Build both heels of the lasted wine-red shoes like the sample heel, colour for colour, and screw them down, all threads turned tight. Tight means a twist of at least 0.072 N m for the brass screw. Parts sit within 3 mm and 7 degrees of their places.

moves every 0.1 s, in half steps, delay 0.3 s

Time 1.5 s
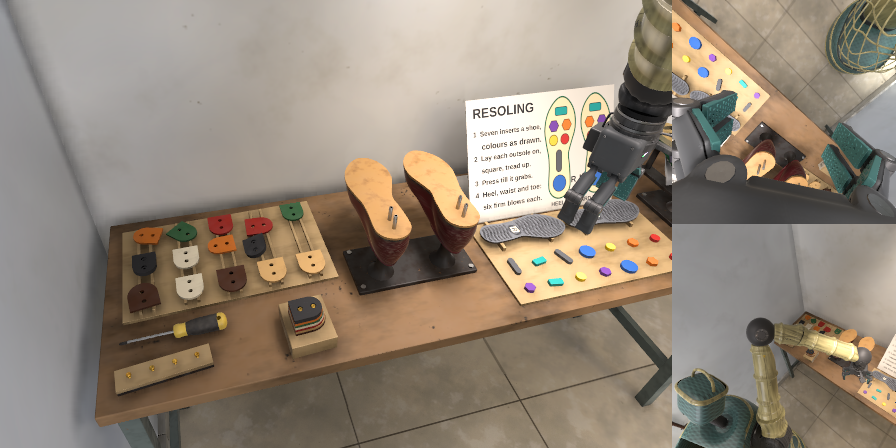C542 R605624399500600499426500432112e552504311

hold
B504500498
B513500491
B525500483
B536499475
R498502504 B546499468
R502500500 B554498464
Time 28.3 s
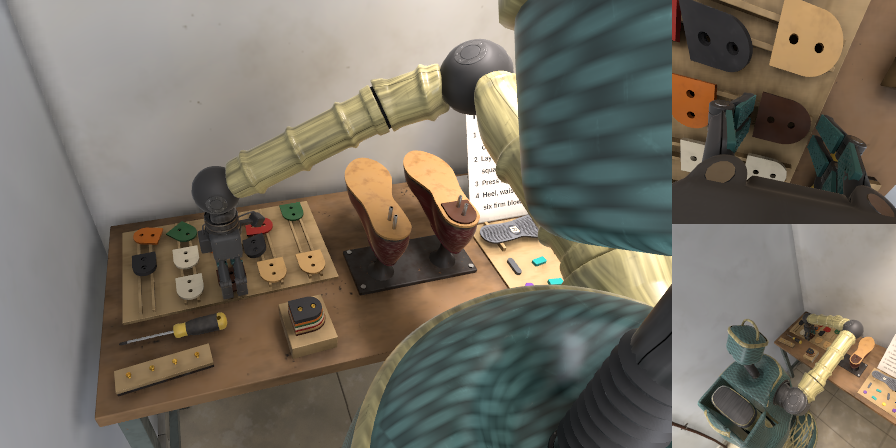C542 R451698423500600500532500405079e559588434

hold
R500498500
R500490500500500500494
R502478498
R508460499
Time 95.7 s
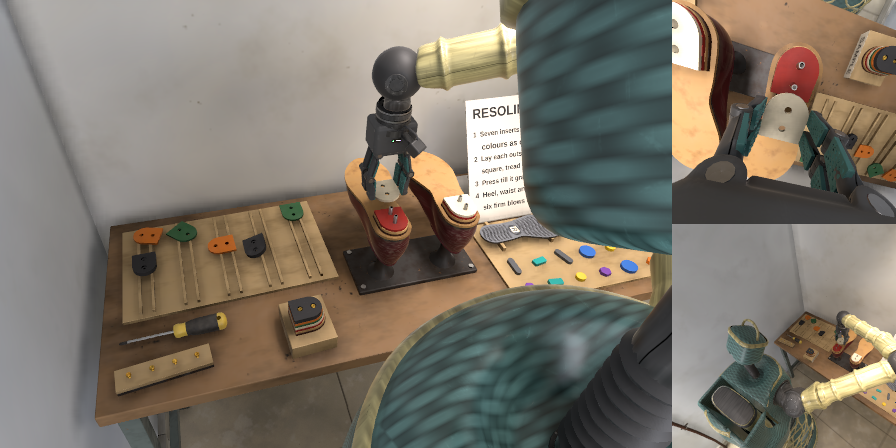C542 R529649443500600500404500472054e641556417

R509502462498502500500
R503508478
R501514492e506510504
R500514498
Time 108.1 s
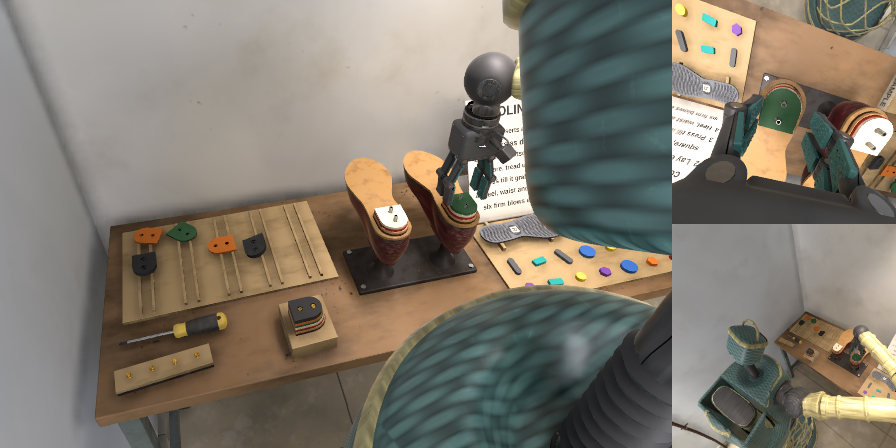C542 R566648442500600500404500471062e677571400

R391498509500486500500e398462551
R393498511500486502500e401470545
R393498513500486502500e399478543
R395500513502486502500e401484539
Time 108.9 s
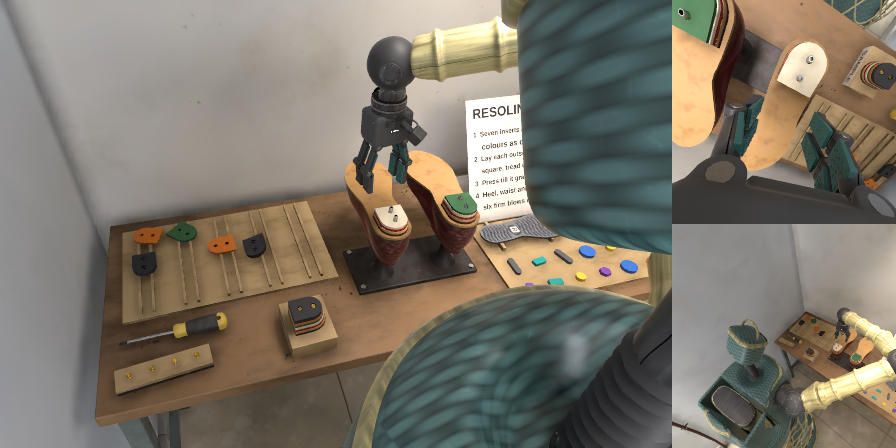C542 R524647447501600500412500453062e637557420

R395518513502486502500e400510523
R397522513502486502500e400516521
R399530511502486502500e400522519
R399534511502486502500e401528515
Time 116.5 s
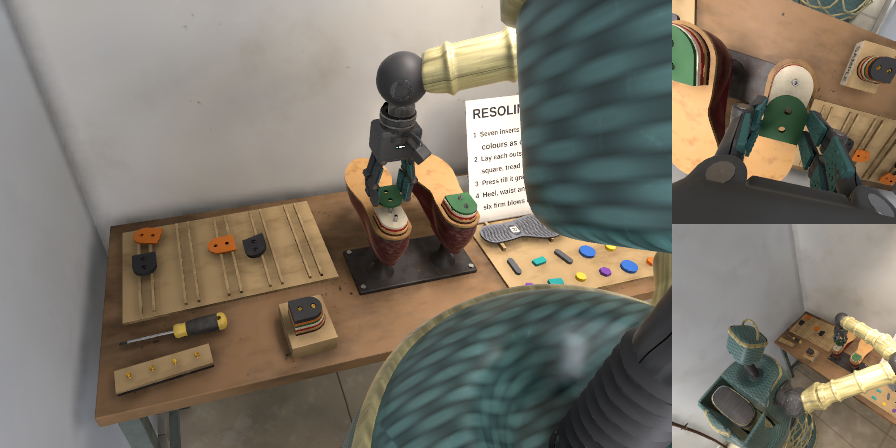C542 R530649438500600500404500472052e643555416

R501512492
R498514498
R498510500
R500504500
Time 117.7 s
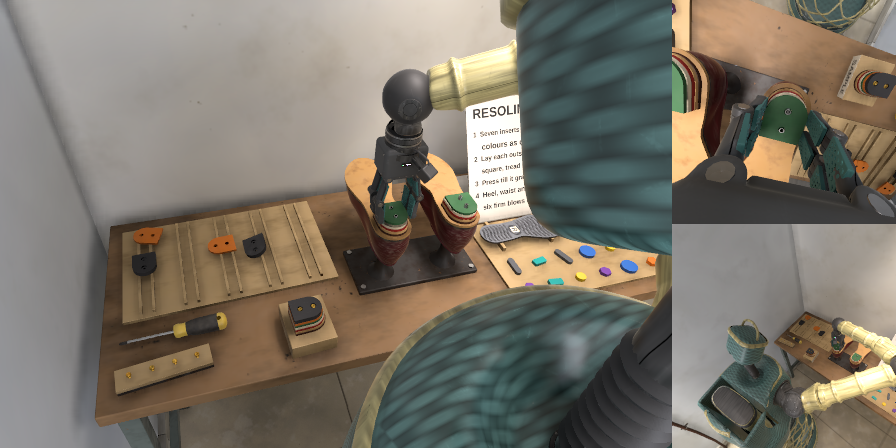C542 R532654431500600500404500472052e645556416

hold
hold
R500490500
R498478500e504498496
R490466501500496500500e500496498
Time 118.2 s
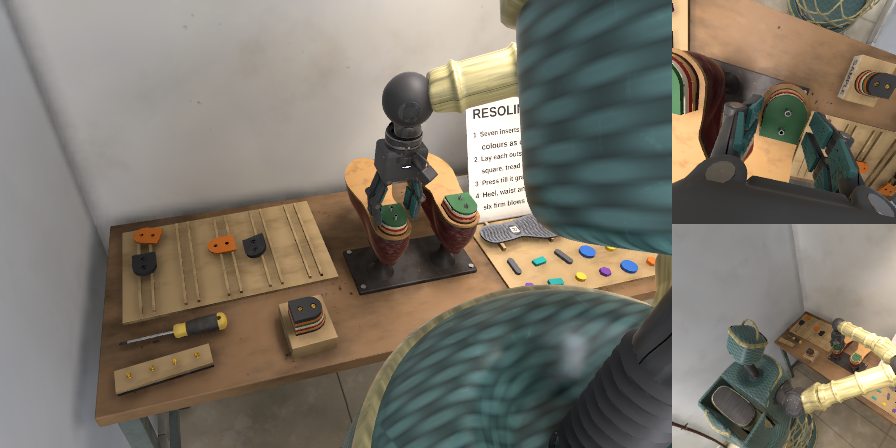C542 R532654431500600500404500472062e645556416

R482462503500492500500
R466474506500486500500
R449488509500480500500
R433498513500474500500
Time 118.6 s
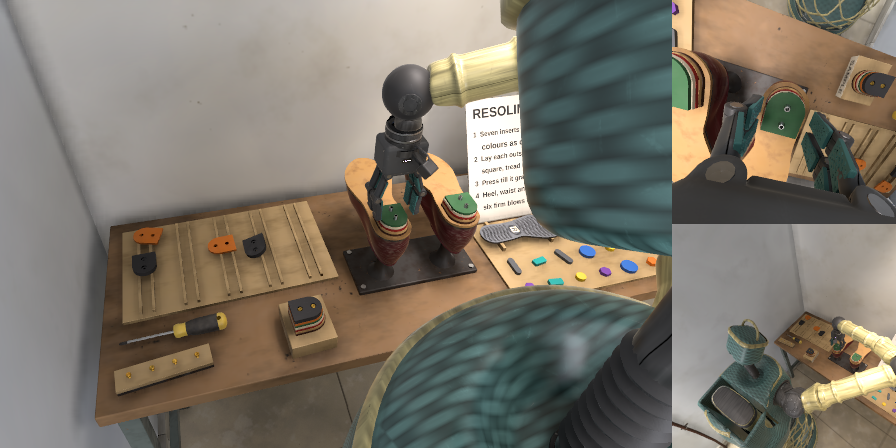C542 R531650431500600500404500470062e646556415

R425502515500468500500e426498529
R419500517500464500500e422504531
R417502516500464500500e420506529
R415508516502464502500e420510527
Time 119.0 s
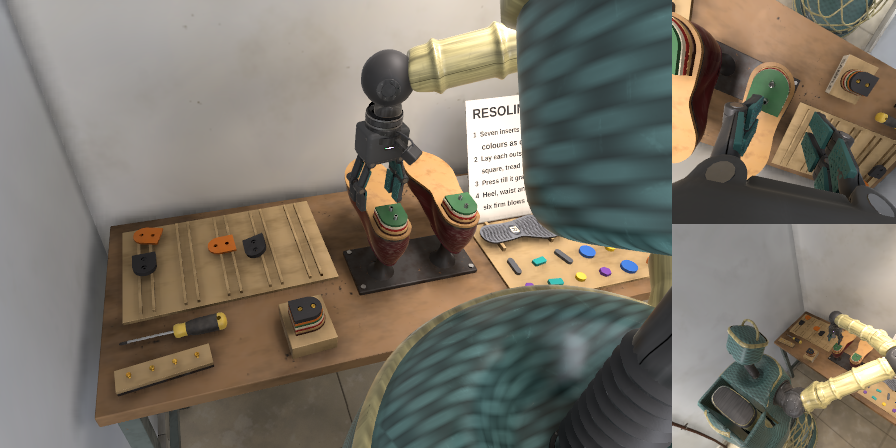C542 R521646433500600500410500457062e635552418

R417516516502464502500e422514525
R421522515500464500500e422522525
R423530515500464500500
R425536515502464502500
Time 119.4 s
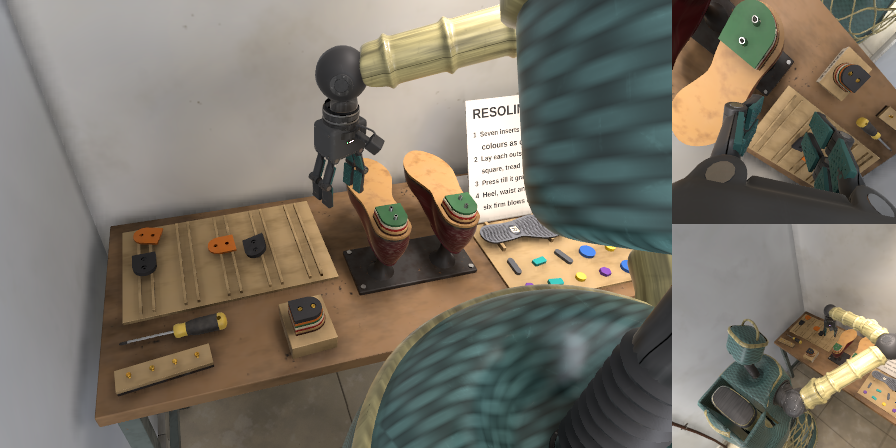C542 R503647437500600500425500434062e618554425

R427542515502464502500
R429546513500464502500e431540519
R429548515500464502500e433546517
R431550515502464502500e431544513
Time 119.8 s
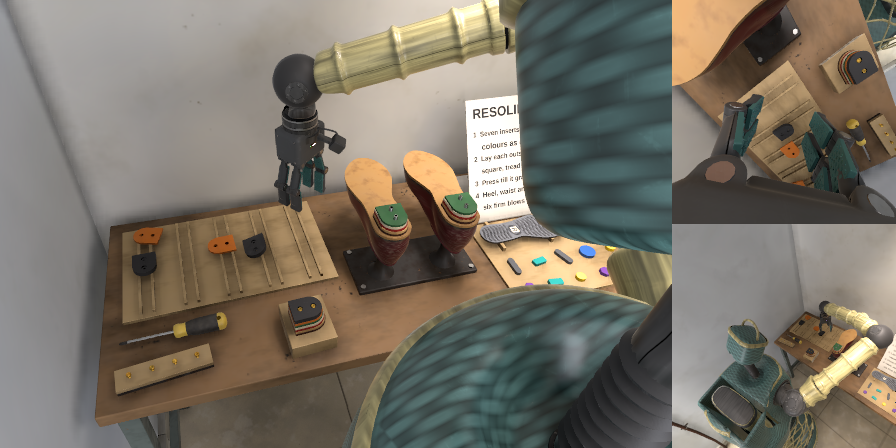C542 R486654440501600500446500416062e600559429

R431550515502464500500e431544511
R429548515502464500500e429542507
R429548515502464502500e431546505
R429550515502464502500e434546501
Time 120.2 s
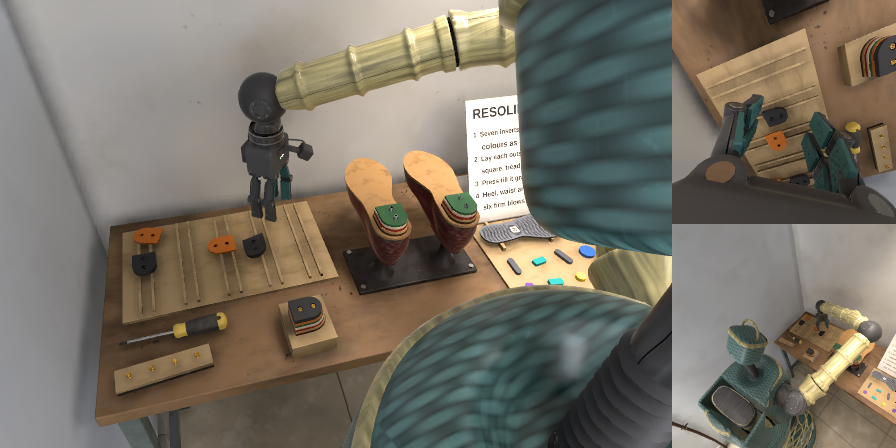C542 R470664443500600499471499404062e584568433

R433548513500466502500e432548499
R437548512500466502500e438548498
R445546512502468502500e446544496
R463544510502474502500e460536497
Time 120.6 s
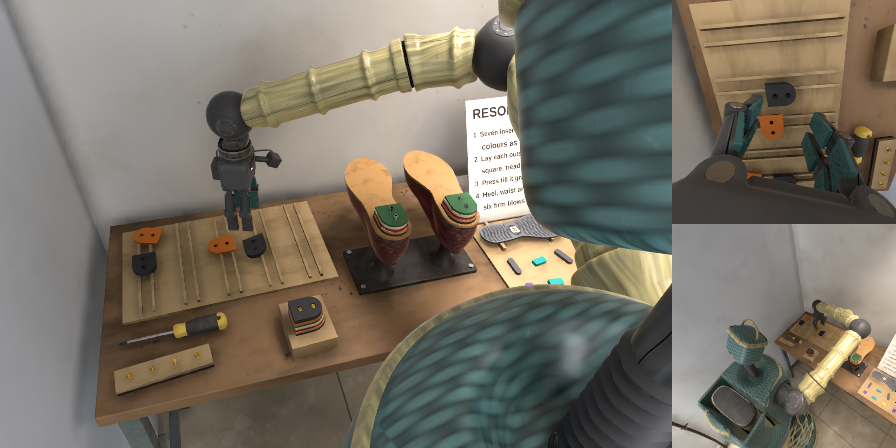C542 R454675446500600500499500400062e568578434

R478544506502478500500e476534498
R488538503502482500500
R496532502502486502500
R500520500502490502500
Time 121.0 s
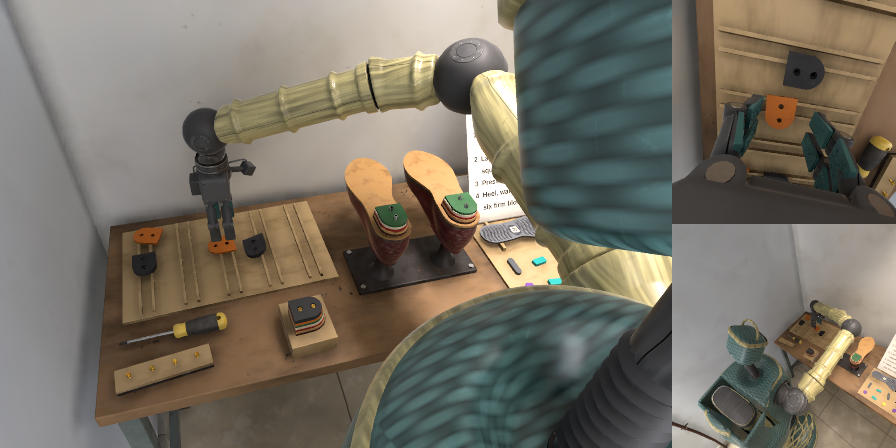C542 R442685448500600499522499403062e556588433

R500512498500494500500
hold
R500502500
hold
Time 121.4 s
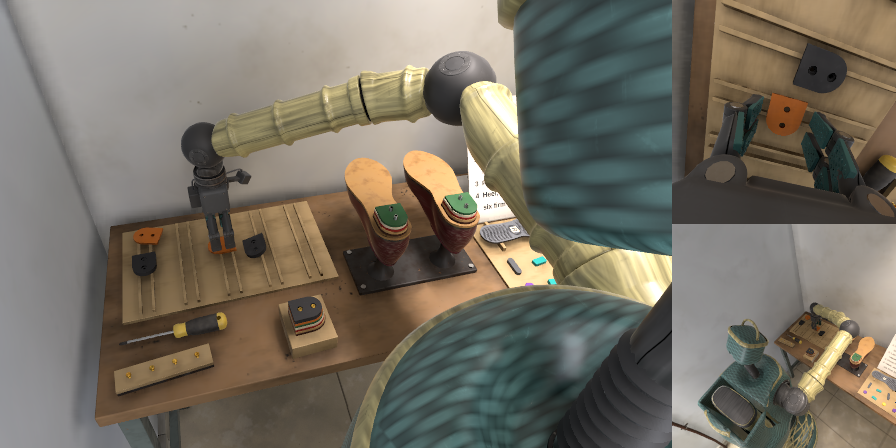C542 R441692449500600500533500406062e553593433

hold
R500504498
R498510498
R498518498
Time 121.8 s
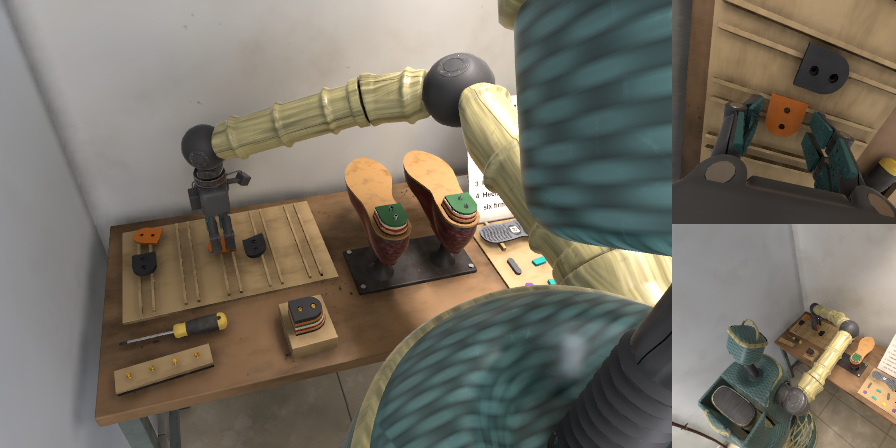C542 R441693449500600500534500406062e553593433

R500520500
R502516500
R500510500e500512502
hold
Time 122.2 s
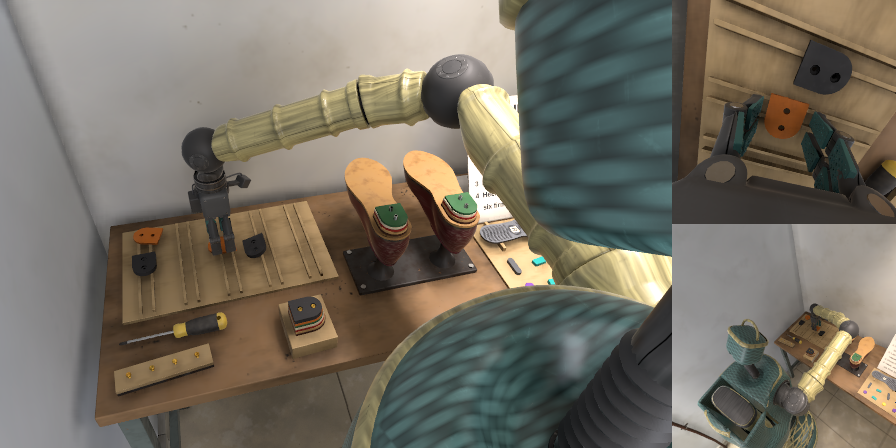C542 R440695448500600500534500406062e552594433

hold
hold
R500500498502500500484
hold
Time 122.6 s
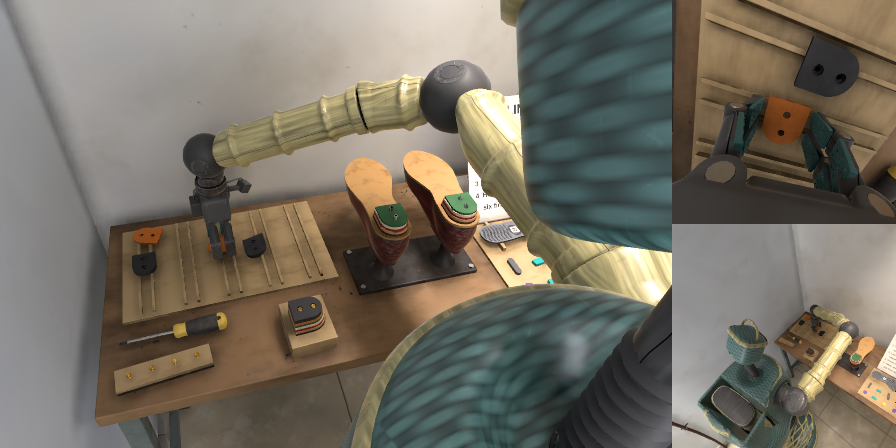C542 R441698449500600500534500406062e552596434

R500498500500500500500
hold
R500500500500500500493
hold
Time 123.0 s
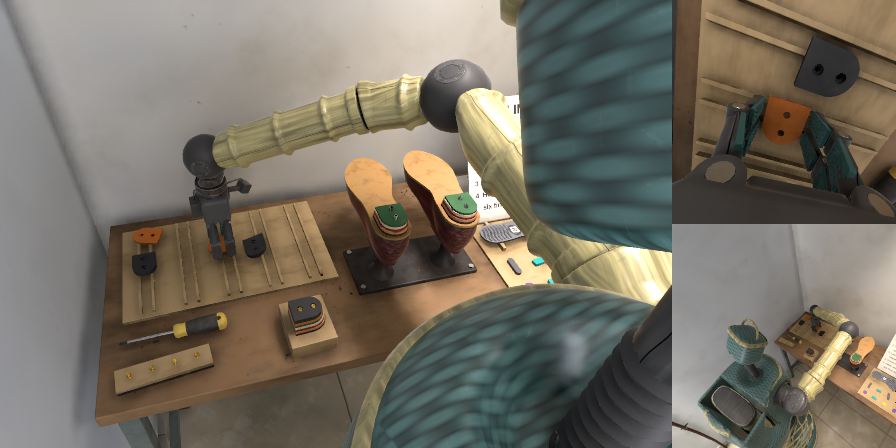C542 R441698448500600500534500406051e552596434

R500494500500500500504
R500486500
R504470498500498500500
R510452497500496500500
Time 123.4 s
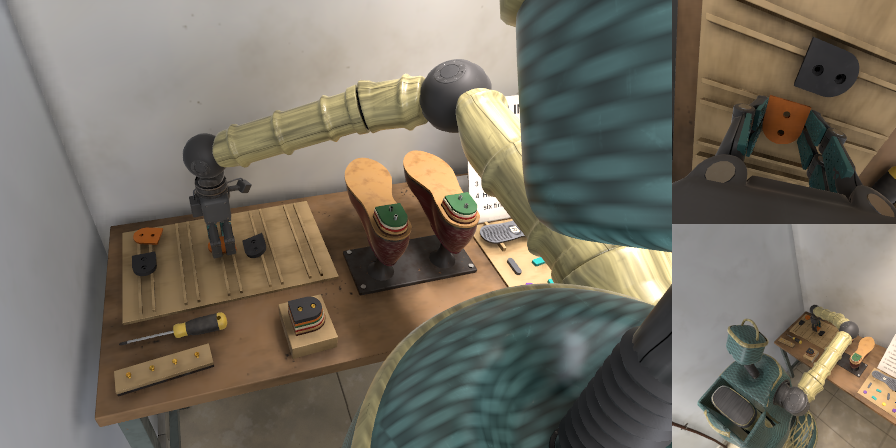C542 R441698448500600500534500406050e552596434

R524442496500492500500e534466504
R543442493498484500500e554466508
R561442490498478500500e569466511
R573440489498474500500e580462509
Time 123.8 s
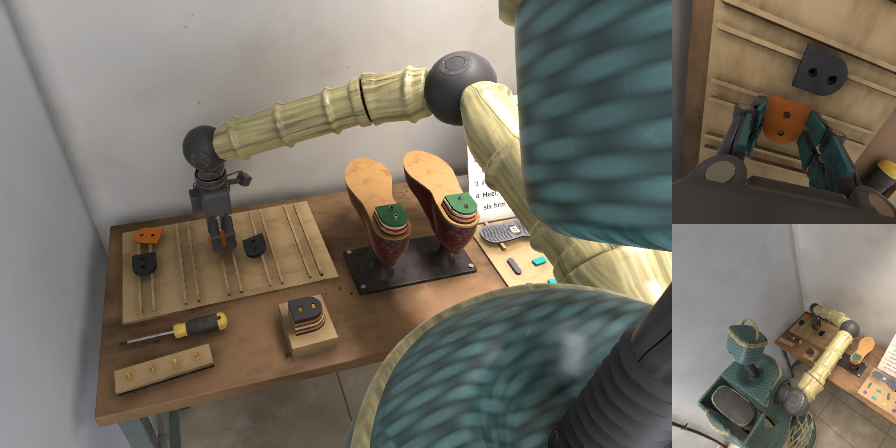C542 R442692448500600500536500407050e554591434

R579436487498470498500e586460506
R581436487498468498500e586462502
R581436487498470498500e584466500
R581436485498470498500e588468496
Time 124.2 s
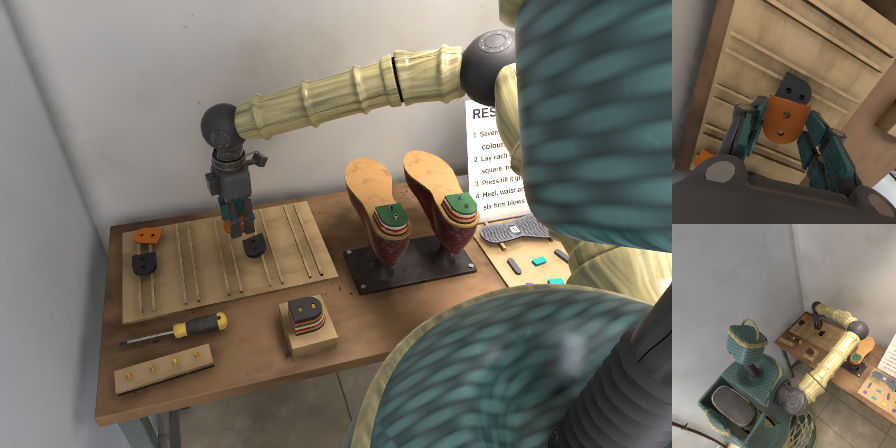C542 R454679447499600500550501413050e569583436

R581438485498470500500e589468492
R583440488498468498500e589474490
R585442488498468498500e589480488
R589450486498468498500e593484484
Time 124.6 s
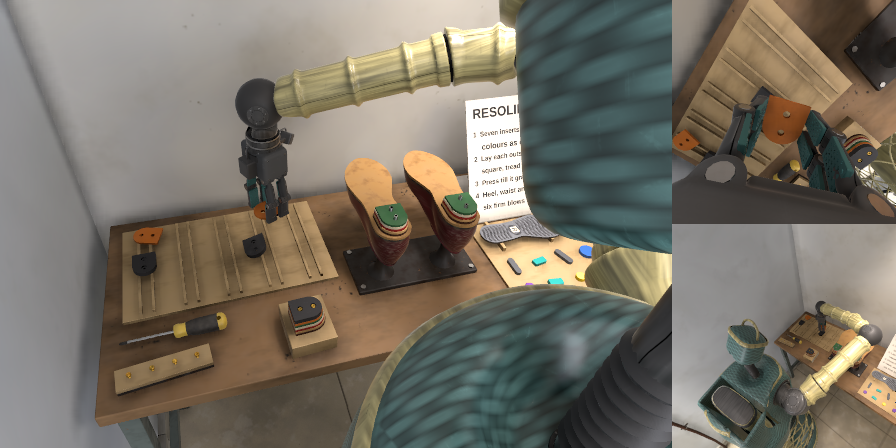C542 R472664444499600501569501427050e589575435

R593460484498468498500e595492482
R597470485498468498500e602498479
R601482485498468498500e602506477
R603492485498468498500e602514473
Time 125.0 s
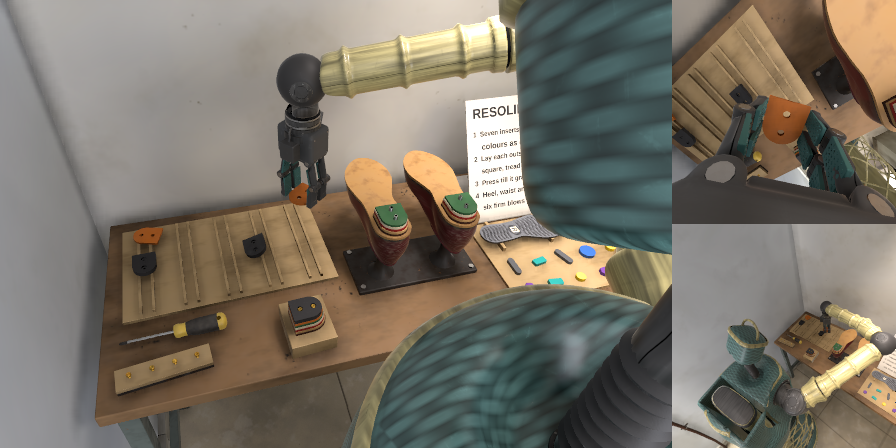C542 R491652441499600500584501446050e609570433

R601498485500470500500e602518469
R603502483500470498500e603524465
R604504481498468498500
R603506483498468498500
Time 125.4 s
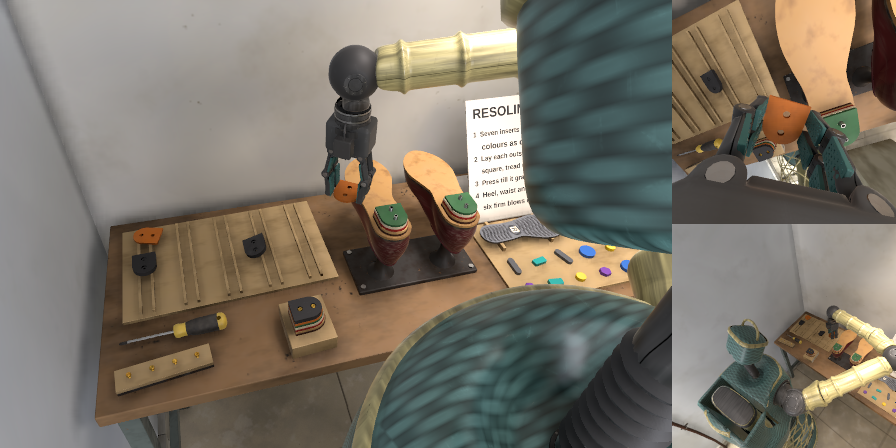C542 R513647438499600500595501468050e632571427

R601504485498470498500
R601504485498470498500e596538448
R595504484498472498500e590544448
R589504486500474498500
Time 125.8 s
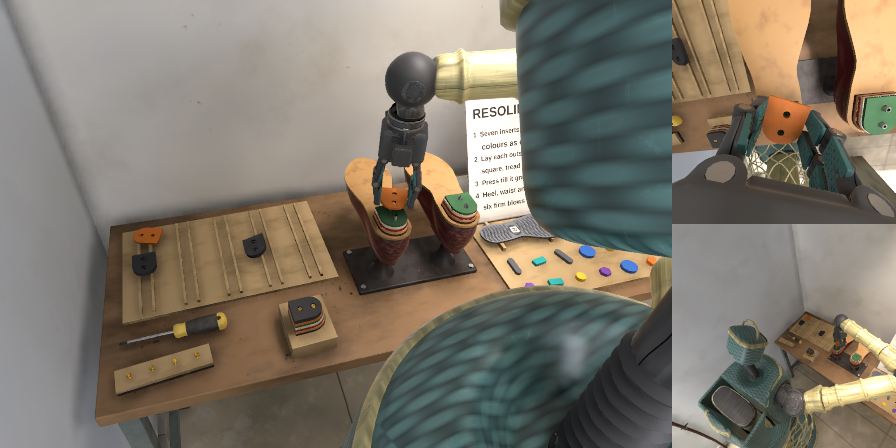C542 R535648435499600500600501491050e655576418

R579504487500476498500
R565502488498480498500
R553502490498484498500
R543502493500488500500
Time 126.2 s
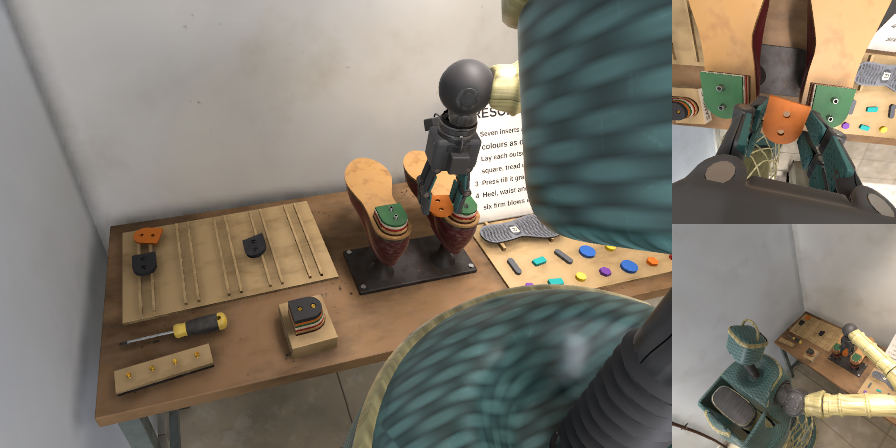C542 R557649432499600500599501513050e675585406

R530502496500490500500
R518500497
R508500499500498498500
R502500498
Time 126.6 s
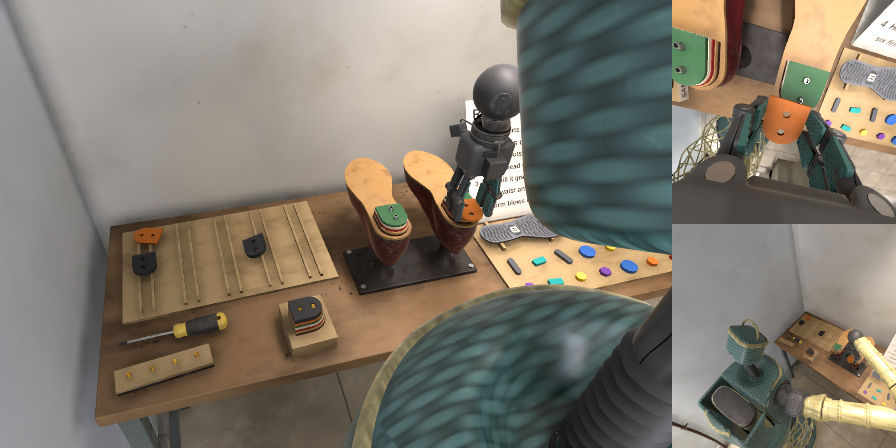C542 R569649430499600500597501525050e686591397

hold
hold
hold
hold
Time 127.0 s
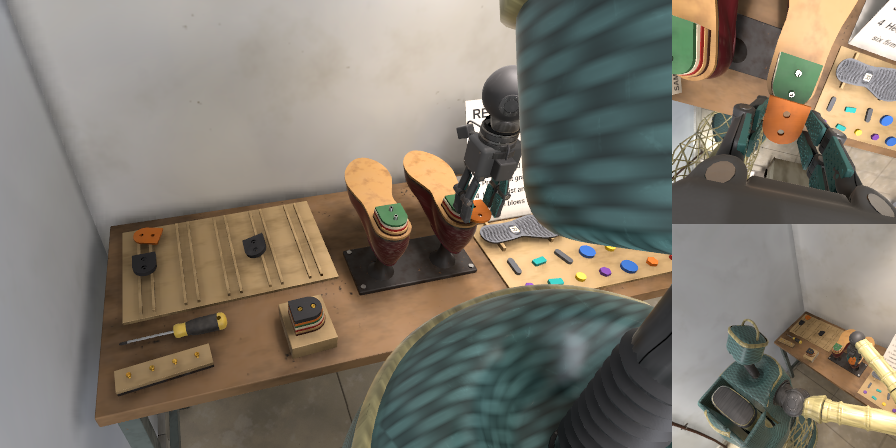C542 R572649429500600500596500528050e688592395

hold
hold
R498498500
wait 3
R495500508
R493498520
R490498535
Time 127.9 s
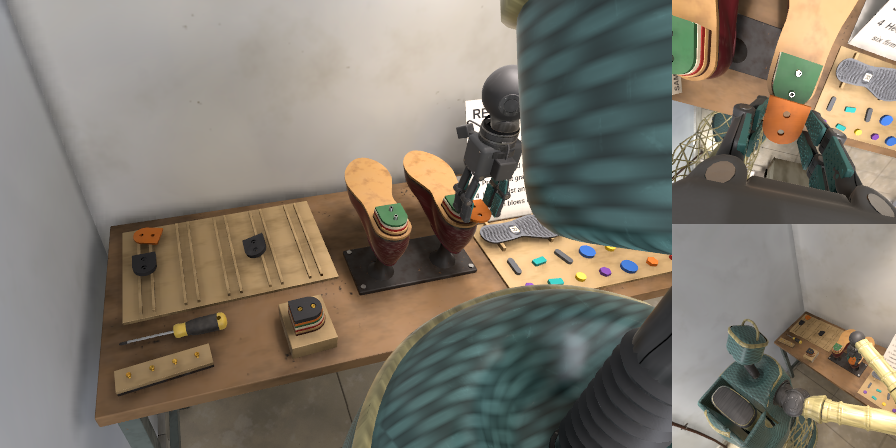C542 R572649430500600500596500528050e688592395

R487498545500502500500
R485500541
R488502531
R495506518
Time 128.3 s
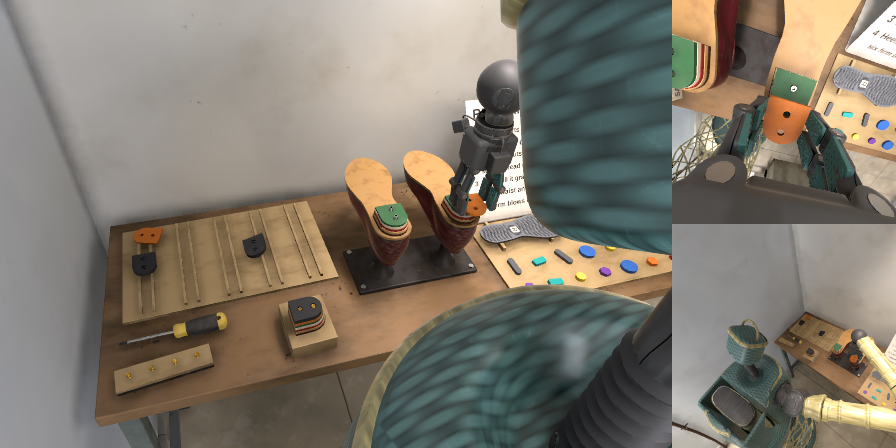C542 R570649435500600500596500528050e686590397

R498512506e502510502
R500514500
R500510500
R498504500
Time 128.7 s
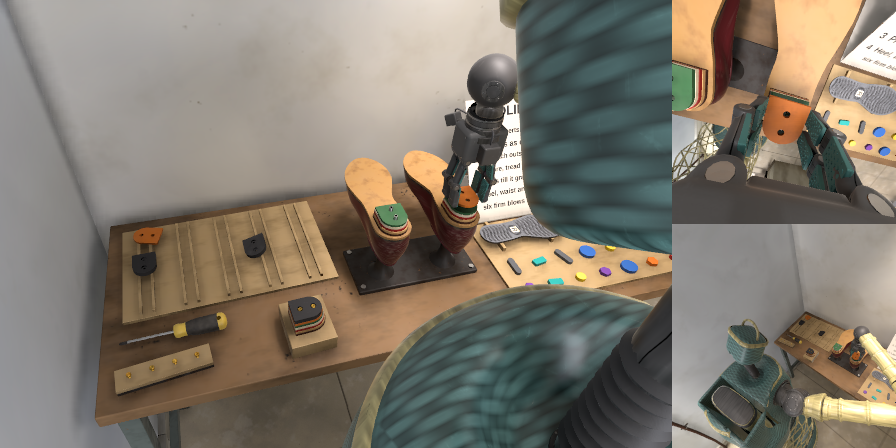C542 R568650441500600500596500527050e682588401

hold
hold
R500502498
R500506498500500500510
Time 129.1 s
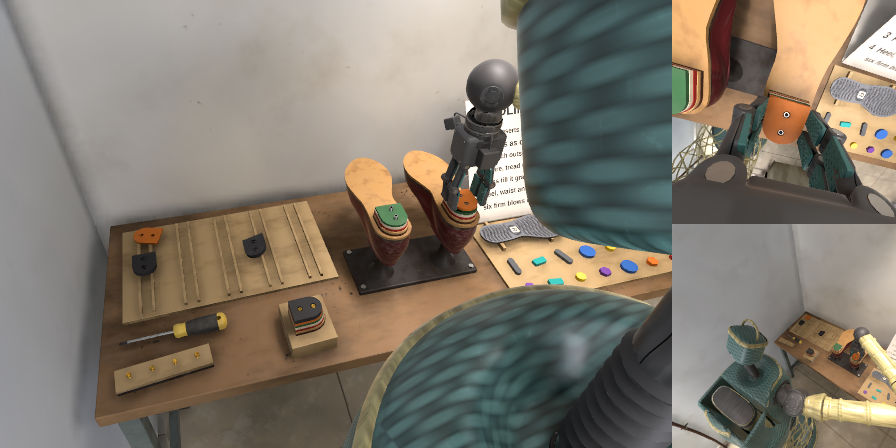C542 R568652441500600500596500527050e682590401

hold
R498500500
hold
hold
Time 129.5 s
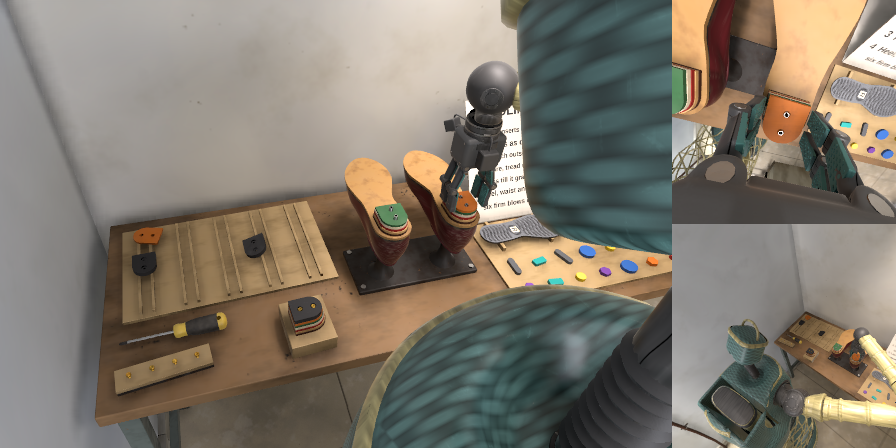C542 R569653441500600500596500527061e682590401

R498490500
R498478500500502500500
R488468499500504500503
R474464500500506500500
R454476503500512500500
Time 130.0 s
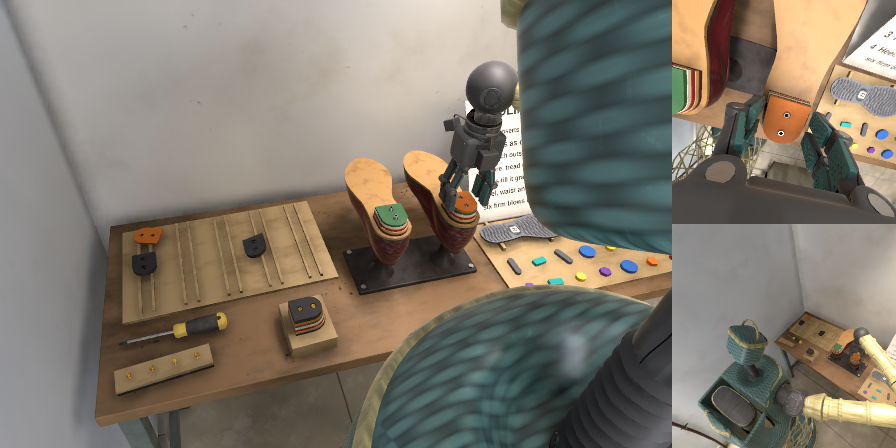C542 R568652441500600500596500527061e682590401

R435490506500518500500
R417498506500522500500e430474551
R403500507500526500500
R397502507500528500500
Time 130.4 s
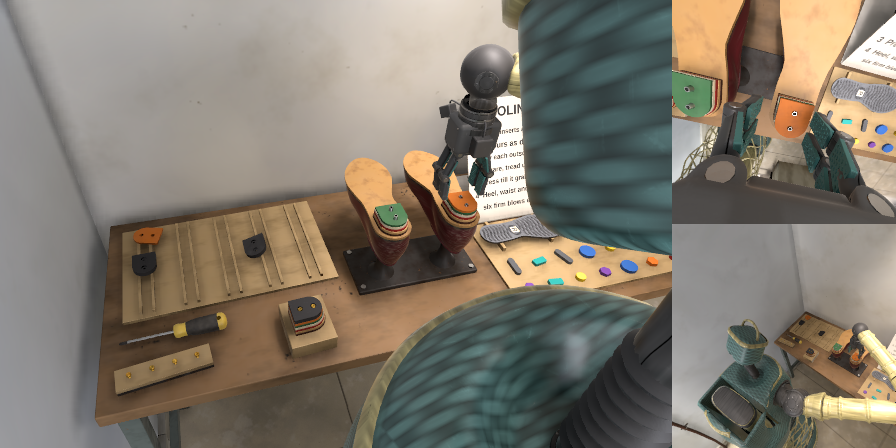C542 R563646442500600500598500521064e678585404

R393500507502530500500
R391500507502530500500e400472549
R393500509502530502500e403480543
R393502509500530502500e399482539
